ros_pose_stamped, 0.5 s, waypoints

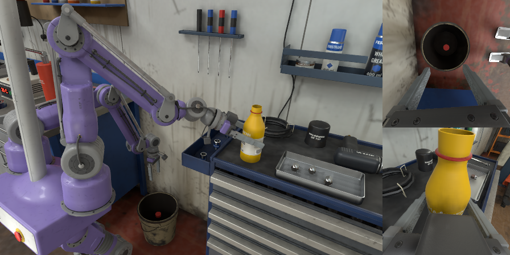R 333 -598 1030, 45 -79 -42, -87 -50 0, 80. L 484 17 511, 0 0 -100, -99 -15 0, 73. Camera -404 -792 1451, 75 47 -46, 53 -85 1
right_pose: {position: {x: 0.3333, y: -0.5982, z: 1.0304}, orientation: {x: 0.730, y: -0.422, z: 0.466, w: 0.269}}
right_gripper: {position: 0.0796}
left_pose: {position: {x: 0.4839, y: 0.0171, z: 0.5110}, orientation: {x: 0.759, y: -0.651, z: 0.001, w: 0.001}}
left_gripper: {position: 0.0733}

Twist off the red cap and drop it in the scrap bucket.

right_pose: {position: {x: 0.3259, y: -0.5863, z: 1.0364}, orientation: {x: 0.729, y: -0.422, z: 0.467, w: 0.269}}
left_pose: {position: {x: 0.4840, y: 0.0167, z: 0.5106}, orientation: {x: 0.757, y: -0.654, z: 0.001, w: 0.000}}
left_gripper: {position: 0.0800}
